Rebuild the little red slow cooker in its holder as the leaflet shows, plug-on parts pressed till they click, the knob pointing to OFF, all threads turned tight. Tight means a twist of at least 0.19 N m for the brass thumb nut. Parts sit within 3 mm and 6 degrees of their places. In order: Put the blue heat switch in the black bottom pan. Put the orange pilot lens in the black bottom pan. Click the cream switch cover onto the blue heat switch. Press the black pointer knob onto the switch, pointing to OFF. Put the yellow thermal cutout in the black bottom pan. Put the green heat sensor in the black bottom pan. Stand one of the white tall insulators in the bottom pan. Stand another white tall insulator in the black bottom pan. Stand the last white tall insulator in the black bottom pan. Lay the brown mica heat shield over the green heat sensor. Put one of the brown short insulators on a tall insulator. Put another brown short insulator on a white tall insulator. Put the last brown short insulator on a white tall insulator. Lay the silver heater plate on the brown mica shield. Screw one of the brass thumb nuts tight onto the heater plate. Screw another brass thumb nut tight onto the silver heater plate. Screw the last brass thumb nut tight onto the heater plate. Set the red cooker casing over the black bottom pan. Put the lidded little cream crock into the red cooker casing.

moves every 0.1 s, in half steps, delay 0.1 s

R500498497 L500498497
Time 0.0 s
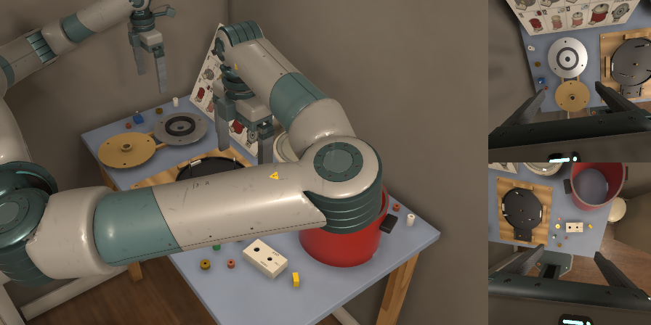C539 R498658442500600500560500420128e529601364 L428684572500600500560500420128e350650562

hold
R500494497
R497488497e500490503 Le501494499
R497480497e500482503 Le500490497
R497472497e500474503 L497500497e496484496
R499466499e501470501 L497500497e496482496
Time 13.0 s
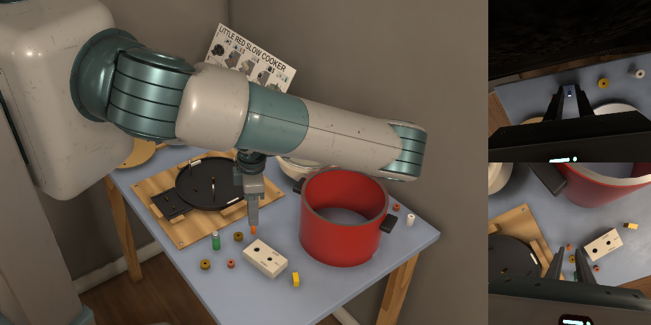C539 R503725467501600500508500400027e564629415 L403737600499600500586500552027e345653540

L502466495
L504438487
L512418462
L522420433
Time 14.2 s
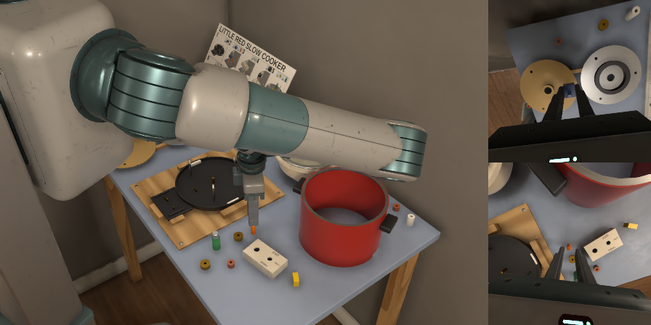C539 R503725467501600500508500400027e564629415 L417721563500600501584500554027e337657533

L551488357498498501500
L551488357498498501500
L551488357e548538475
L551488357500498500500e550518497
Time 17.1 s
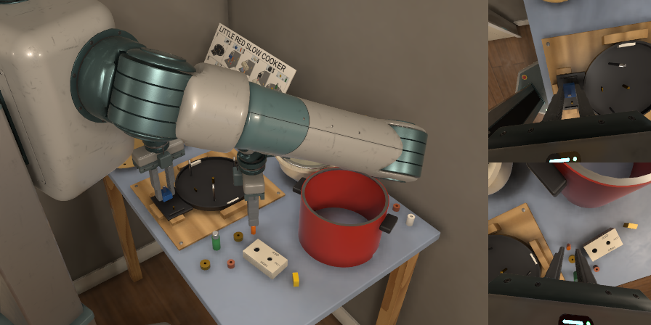C539 R503725467501600500508500400027e563629415 L442729494499600500582500558027e362676516

L499514498
L499514498
L497514499
L497514499
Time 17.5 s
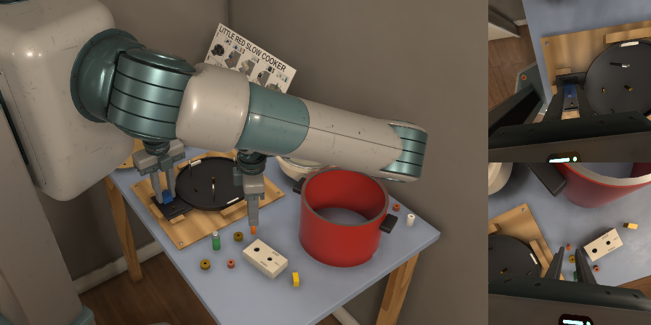C539 R503725467501600500508500400027e563629415 L442731494499600501582500558027e362677516

L497514499
L497518499
L497522499
L497526499
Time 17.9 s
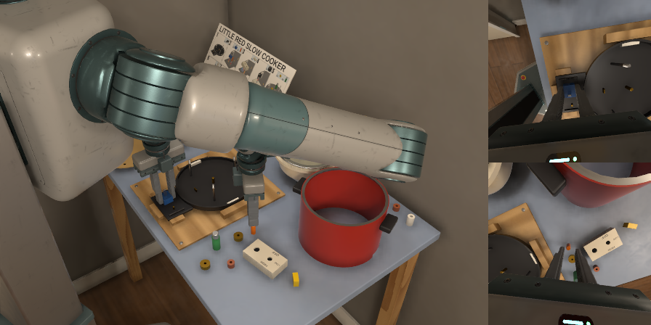C539 R503725467501600500508500400027e563629415 L442732494500600501582500558027e361677515

L497526499
L498500501
hold
hold
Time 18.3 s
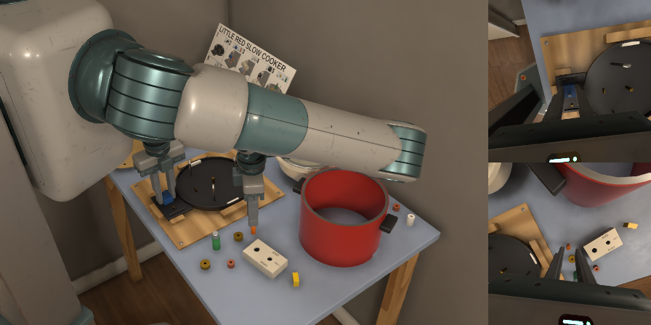C539 R503725466501600500508500400027e563629415 L442732494499600501582500558027e362677515

hold
hold
hold
R500522500 L497500499500500500511
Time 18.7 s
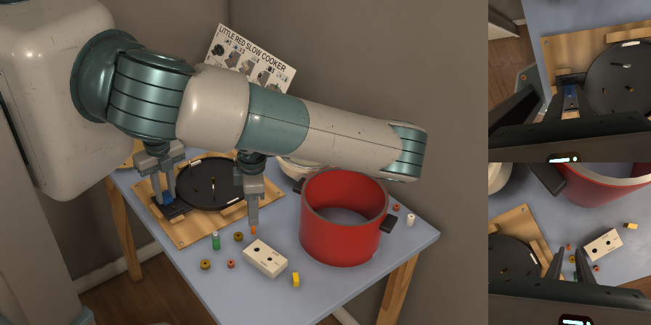C539 R503725467501600500508500400027e564629415 L442732494499600500582500558027e361677515

R501544502 L497494499
R499560503 L497468499
R498558501 L498434501
R497542499 L499404512e524484528
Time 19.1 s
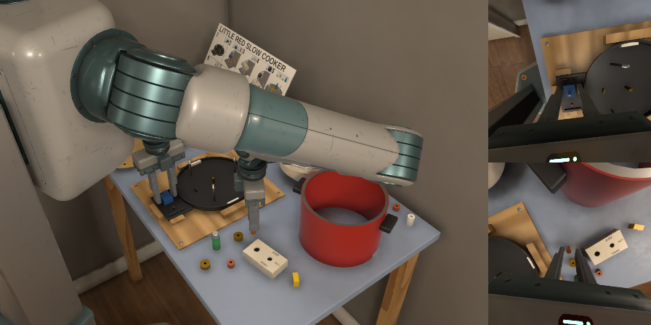C539 R503731467501600500508500400027e562631415 L442730494499600500582500558038e361677515

R499524498500500500473 L497394529e525472545
L494414564e513448579
L490446599502500504495e495436588
L490478629504500503500e478434583
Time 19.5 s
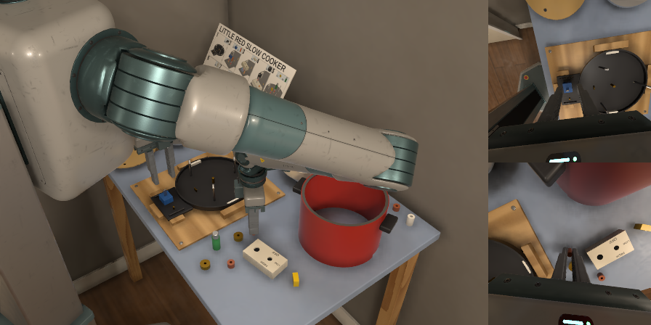C539 R503735467500600500508500400011e561634415 L442715500500600501582500558036e364673521

L489498645504500503500e468438570
L487508650504500503500e465444558
L486512653504500503500e468448552
L488514657505500502500e474450547
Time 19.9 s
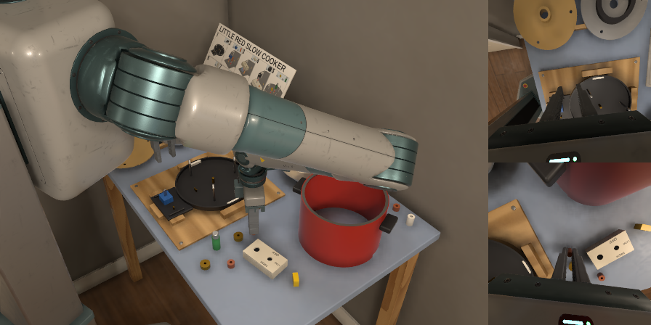C539 R503735467500600499508499400011e561634415 L440715522498600502582500558033e360664533

L487514655
L488514657505500502500
L487514655
L488514657505500502500
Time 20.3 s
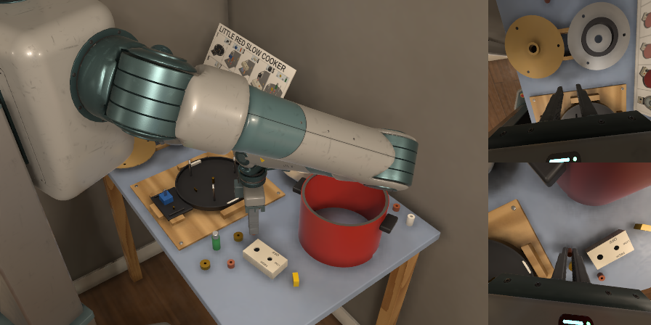C539 R503735467500600499508499400011e561634415 L439717543497600504582501558033e357656540

L488512657505500502500
L487514655505500502500
L487512655505500502500e528464533
L489514654505500502500
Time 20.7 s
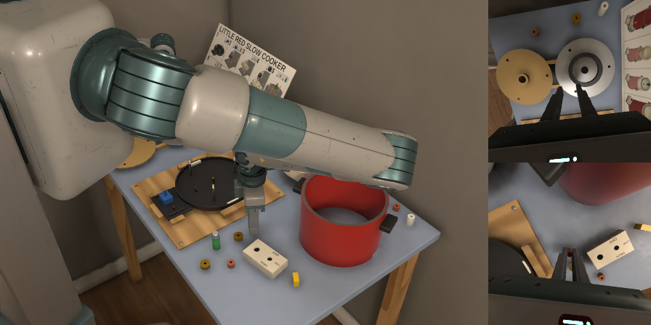C539 R503735467500600499508499400011e561634415 L437720570495600506582501558033e358651545

L489512654508500503500
L489514654
L489514654508500503500
L489514654
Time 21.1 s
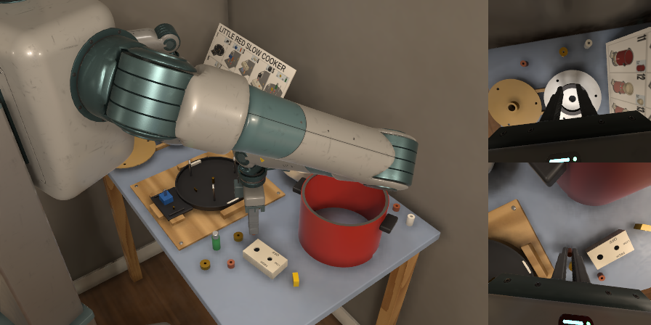C539 R503735467500600499508499400011e561634415 L436722592494600508582501558033e364646549

L490512651506500504500
L491510635
L491508610505500502500
L494504571505500502500
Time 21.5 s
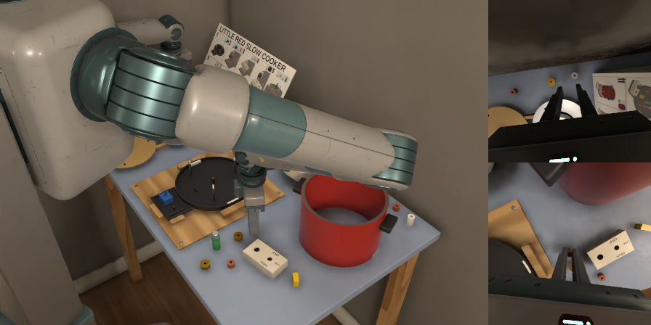C539 R503735467500600499508499400011e561634415 L434725618492599509581501558033e377640553

hold
hold
hold
L500498500
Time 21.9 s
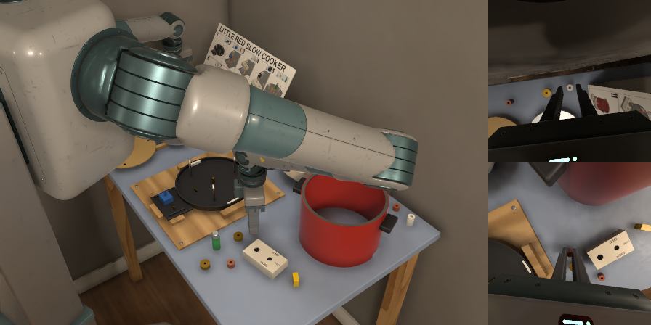C539 R503735467500600500508500400011e561634415 L434726625492599511581500558033e386637554

hold
hold
R492470502500504500500
R482442505500512500500
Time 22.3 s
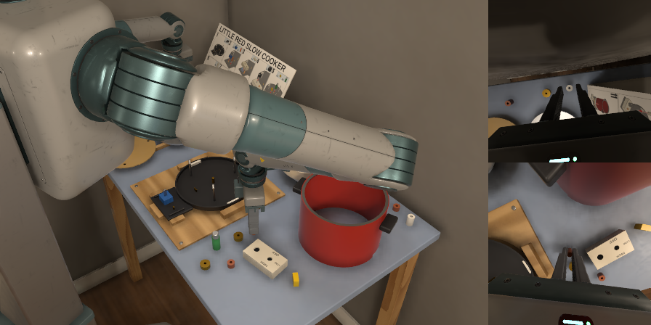C539 R503735467500600500508500400011e561634415 L434726625492599511582500558033e386637554

R454422515500530500500
R421424522500550500500
R388438532500568500500e453542571
R369454538500582500500e431564585
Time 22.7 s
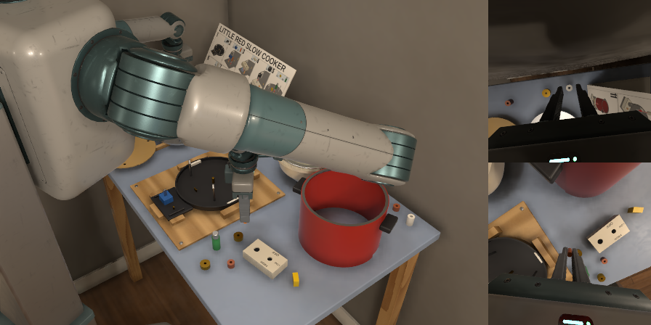C539 R496724470500600500491500400011e560634418 L434726625492599511582500558033e386637554

R360466542500588500500e411576590
R355472542502592499500
R354472543502594499500
R355476542502594499500
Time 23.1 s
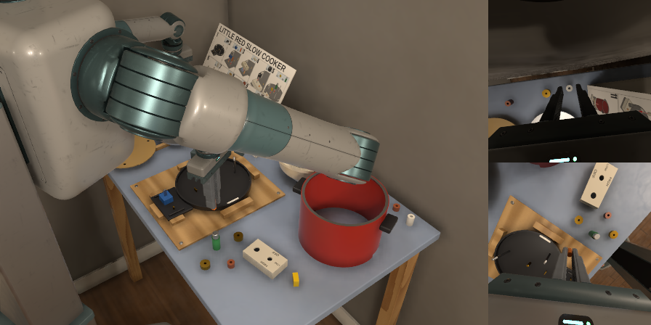C539 R474719476500600499447500415011e548644431 L434726625492599511582500558033e386637554

R365490540502586499500
R380510534500576500500e391558558
R412536525500556500500e422534545
R445554515500538500500e450520526
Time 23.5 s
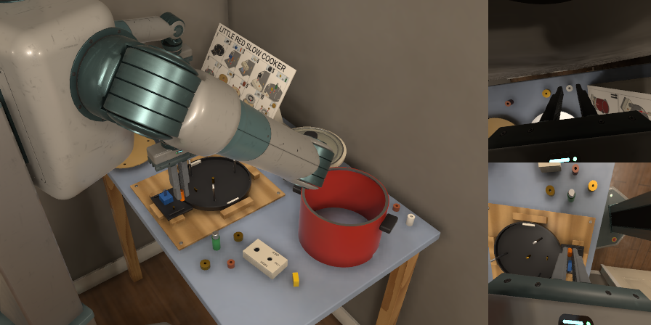C539 R456718482500600499417500444011e529657442 L434726625492599511582500558033e386637554

R472546507
R489528501
hold
hold
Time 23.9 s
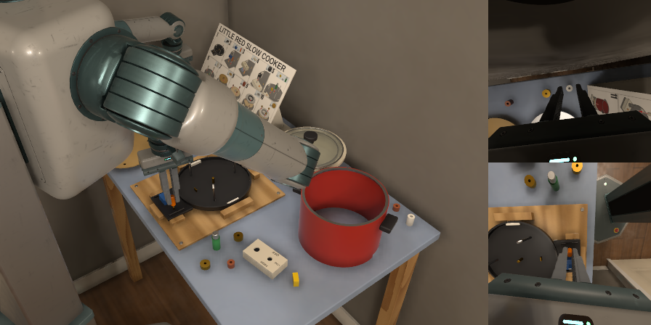C539 R449725485501600499409500458011e523660445 L434726625492599511582500558033e386637554

hold
hold
R499502498
R500504500
R500508500501500502500
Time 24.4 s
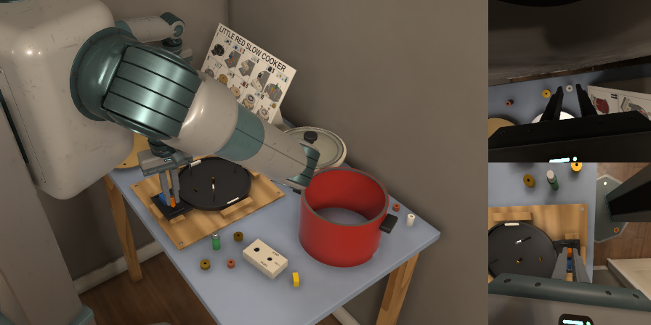C539 R448725485500600499409500458011e523660445 L434726625492599511582500558033e386637554

R500510500
R501512497
R501514497
R501514497
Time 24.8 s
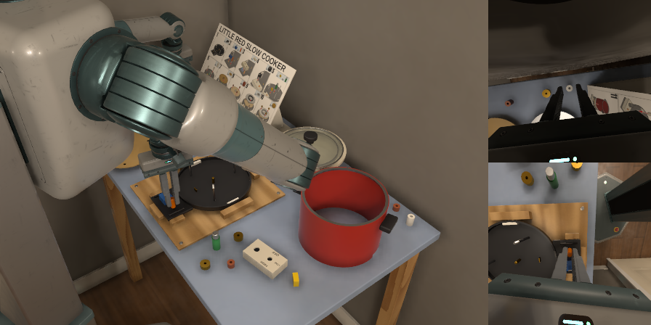C539 R448727485500600499409500458011e523660445 L434726625492599511582500558033e386637554

R501516497
R501514497
R501514497
R501514497
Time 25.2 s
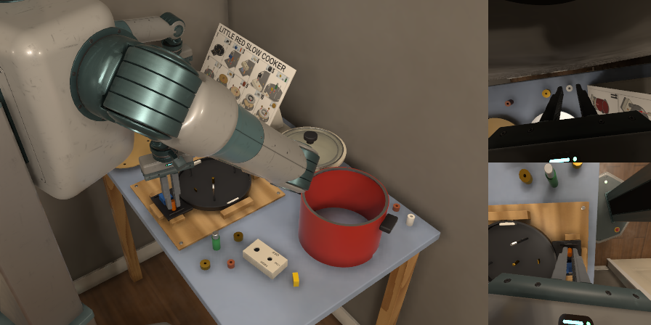C539 R448729485500600499409499458011e523661444 L434726625492599511582500558033e386637554

R501518497
R501522497
R500524496
R500526496
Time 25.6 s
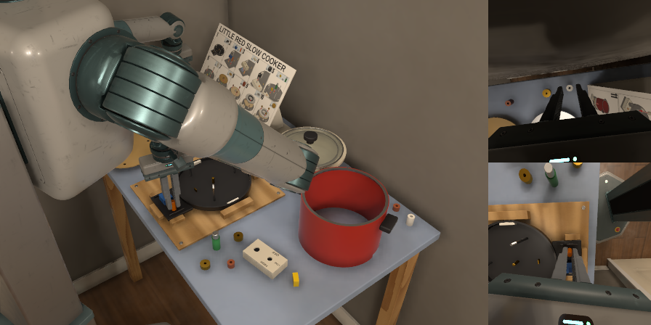C539 R449730485500600500409500458011e522661444 L434726625492599511582500558033e386637554

R500498500
R501496497
hold
hold
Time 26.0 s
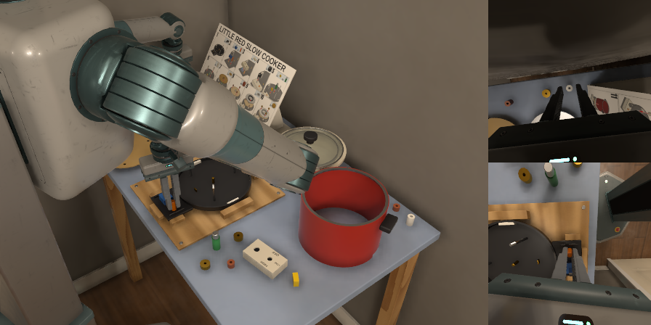C539 R448730485500600499409499458011e522661444 L434726625492599511582500558033e386637554

hold
hold
R501498497500500500512
R500498496
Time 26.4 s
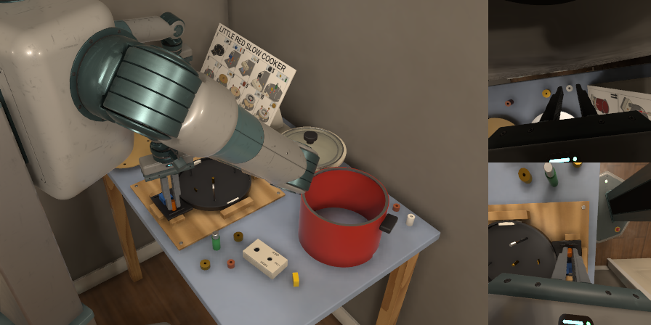C539 R448730485500600500409499458016e523661444 L434726625492599511582500558033e386637554

R500496496 L500498496
R500474496
R502444495
R516420487500498500500
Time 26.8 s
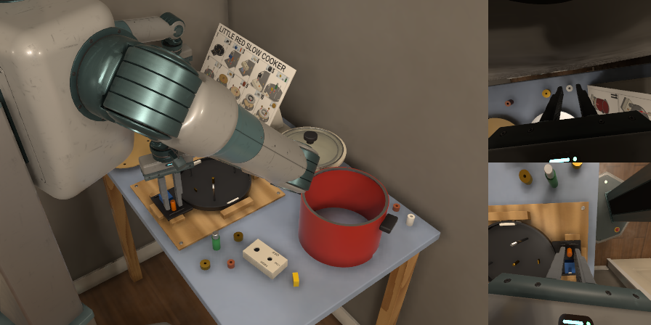C539 R448728485500600499409499458023e523661444 L434726625492599511582500558033e386637554

R536414475500494500500
R568436452500488500500
R594464434500482500540
R616492418499480498540
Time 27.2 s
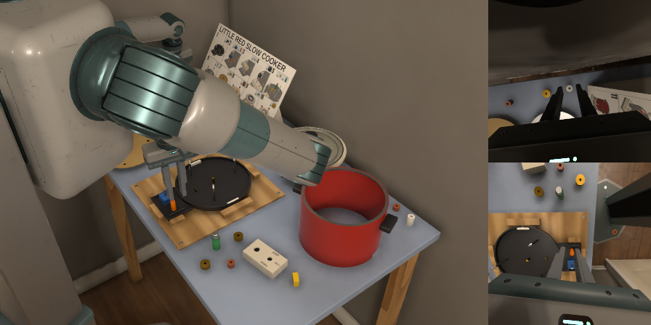C539 R455717481500600500411500455023e529657444 L434726625492599511582500558033e386637554

R626506413499478498540
R630514411499478498514
R629516409500478500500
R629518409500478500500
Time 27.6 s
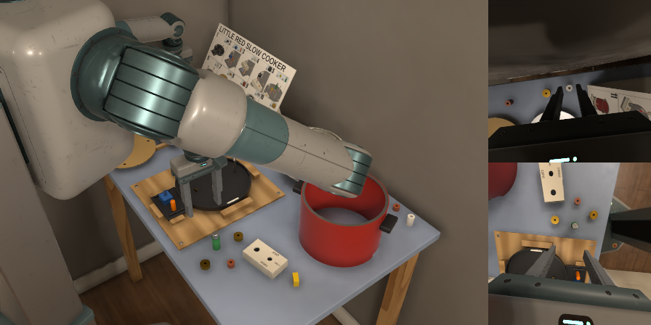C539 R471717470500600500416500446070e545650428 L434726625492599511582500558033e386637554

R629520409500478500500e587426363
R627524410500478500500
R626530413500478500500
R616530420500480500500
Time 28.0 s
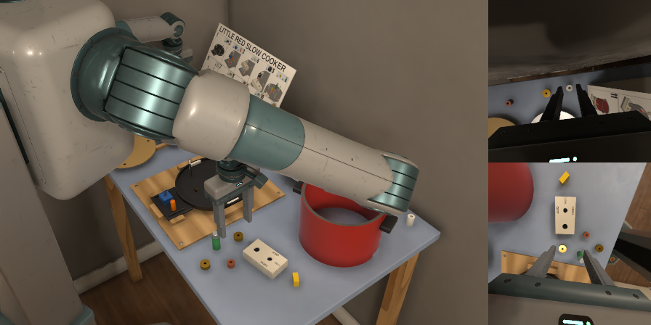C539 R494721454500600500424500435070e559640407 L434726625492599511582500558033e386637554

R600528431499482498500
R569520451
R539510471
R516504487500496500500
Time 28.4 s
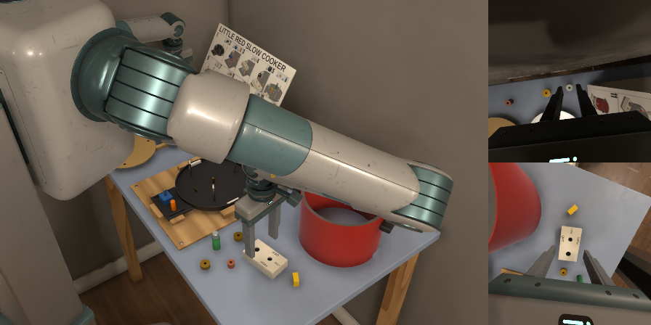C539 R509725444500600500430500429070e565631389 L434726625492599511581500558033e386637554

hold
hold
hold
R498518496
R496538497500502500500
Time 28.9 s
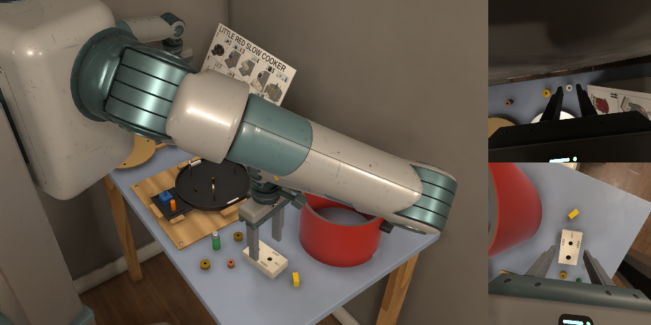C539 R510726443500600500431500428070e566629386 L434726625492599511582500558033e386637554

R496552497e489522510
R497552499e490520512
R499538498
R499522498
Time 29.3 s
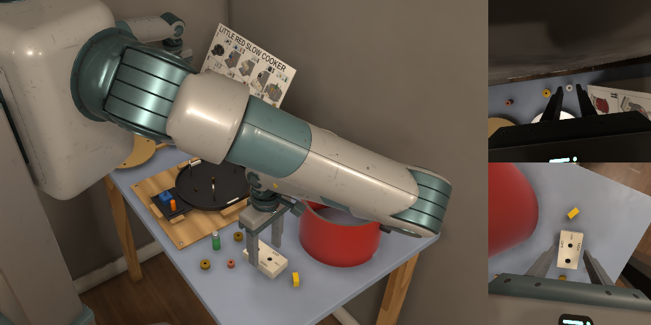C539 R510732443500600500430500428070e564632387 L434726625492599511582500558033e386637554

hold
hold
hold
R498498501500500500460
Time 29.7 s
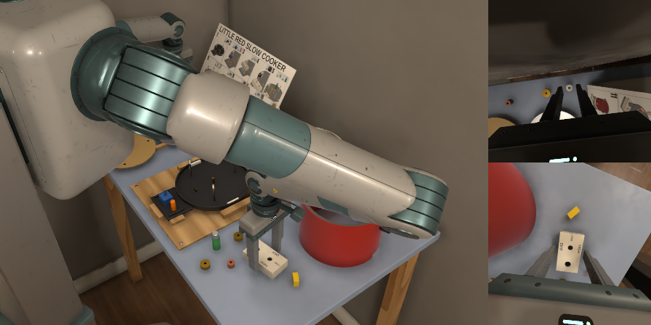C539 R510735443500600500430500428070e564633388 L434726625492599511582500558033e386637554

R498498501500500500460
R500498500500500500460
R499498498500500500490
R499498498500500500490
R499498498502500499490
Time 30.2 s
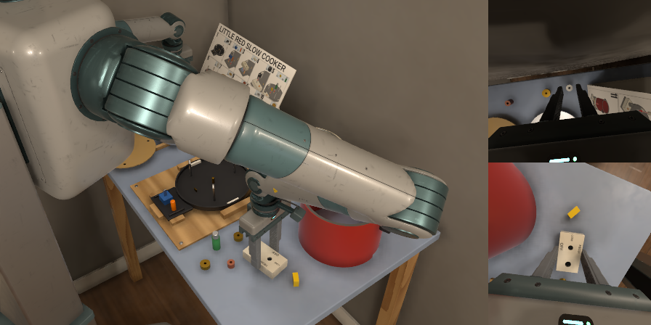C539 R510735443500600500430500428055e564633388 L434726625492599511582500558033e386637554

hold
hold
R497498499500500500500
hold
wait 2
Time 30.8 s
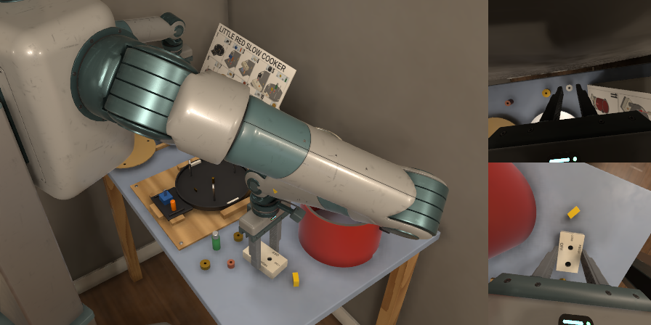C539 R510735443500600500430500428055e564633387 L434726625492599511582500558033e386637554

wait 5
R494470501500494500500
R486440507500484500500
R466414522500460500500
R446406535500434500500
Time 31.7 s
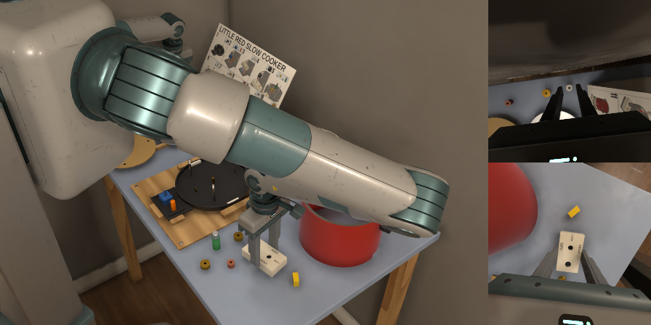C539 R509732444500600500432500427055e564632388 L434726625492599511582500558033e386637554

R428418548499410498500e505480614
R418434555499396498500
R414452560497390499500
R414466560497388499500
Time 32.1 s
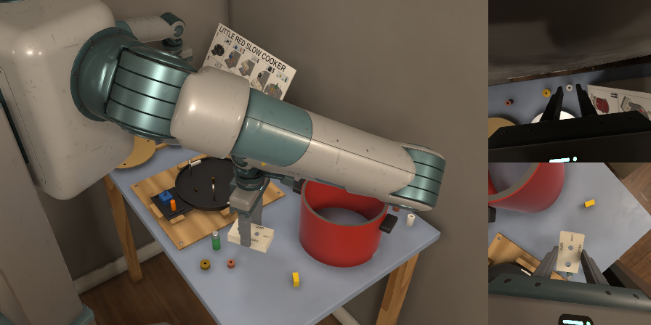C539 R500719450500600501467501406055e565629402 L434726625492599511581500558033e386637554

R411474559498388501500
R413480558500388500500e458480652
R412484561500388500500e452474653
R412486561500388500500e442468651
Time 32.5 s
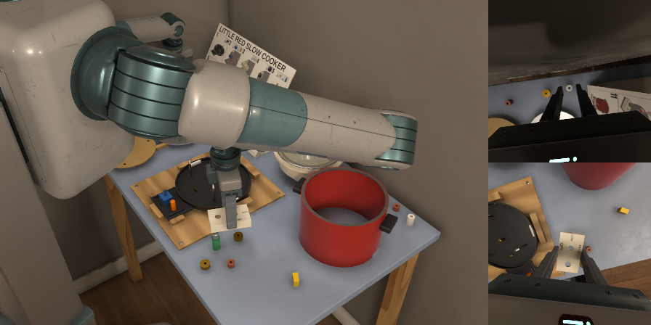C539 R486714460500600500527500404055e561628425 L434726625492599511582500558033e386637554

R412486561500388500500e437464645
R412486561500388500500e430458639
R412486561500388500500
R414486560500388500500
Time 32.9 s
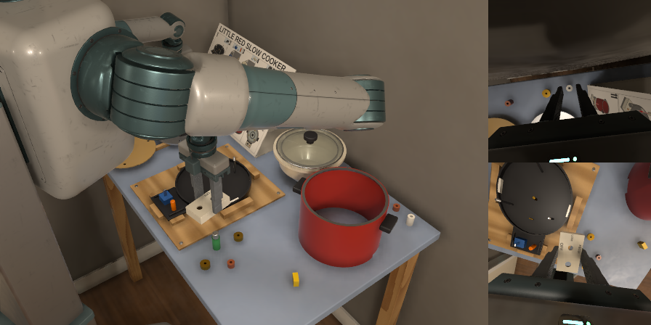C539 R473713470500600500577500436055e551623448 L434726625492599511582500558033e386637554

R414484560500388500500
R414484560500388500500
R414486560500388500500
R415494557498390501500
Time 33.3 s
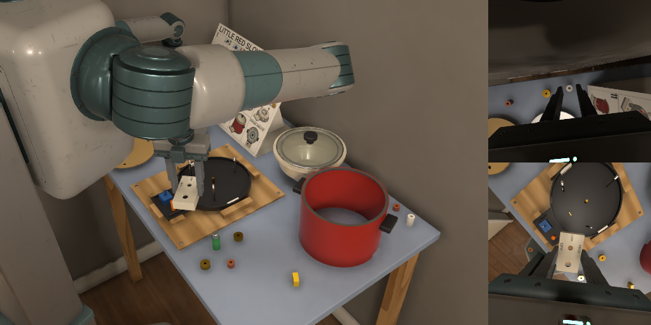C539 R459711480501600500600499492055e538616468 L434726625492599511582500558033e386637554

R423518551498400501500
R435544544501416502500
R456568529501442502500
R476574515
